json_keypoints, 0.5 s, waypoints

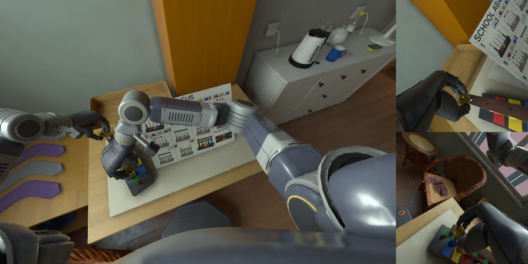R 295 182 219, 0 0 -100, -50 87 0, 20, tips 15 29 124, 24 64 125, 6 63 125, -10 43 56, -22 41 51. L 461 289 217, 0 -1 -100, -92 40 0, 19, tips 15 -29 124, 24 -63 125, 6 -63 125, -10 -43 56, -22 -42 51. Base. Head -11 57. Camera 101 -8 689, 53 -11 -84, -20 -98 0
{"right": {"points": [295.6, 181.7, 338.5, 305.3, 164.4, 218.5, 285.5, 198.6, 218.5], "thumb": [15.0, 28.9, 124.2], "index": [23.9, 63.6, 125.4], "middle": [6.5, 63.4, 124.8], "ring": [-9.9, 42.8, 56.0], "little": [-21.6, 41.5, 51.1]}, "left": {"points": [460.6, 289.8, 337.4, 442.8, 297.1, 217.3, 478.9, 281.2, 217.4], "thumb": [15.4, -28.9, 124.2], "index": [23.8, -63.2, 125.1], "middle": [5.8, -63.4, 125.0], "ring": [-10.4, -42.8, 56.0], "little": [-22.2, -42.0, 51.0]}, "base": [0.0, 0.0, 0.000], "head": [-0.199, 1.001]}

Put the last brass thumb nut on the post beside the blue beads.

{"right": {"points": [295.9, 178.0, 339.2, 302.0, 167.3, 219.2, 289.6, 188.8, 219.2], "thumb": [16.3, 44.1, 119.8], "index": [22.5, 55.1, 122.8], "middle": [6.2, 57.6, 122.9], "ring": [-10.2, 42.4, 56.2], "little": [-21.2, 41.4, 51.3]}, "left": {"points": [460.8, 285.9, 338.4, 449.8, 290.7, 218.4, 472.4, 280.8, 218.5], "thumb": [15.4, -43.9, 120.2], "index": [22.7, -55.6, 123.4], "middle": [5.8, -56.6, 122.9], "ring": [-9.8, -42.2, 55.8], "little": [-21.8, -42.1, 51.0]}, "base": [-3.5, 33.6, -0.042], "head": [-0.202, 1.001]}
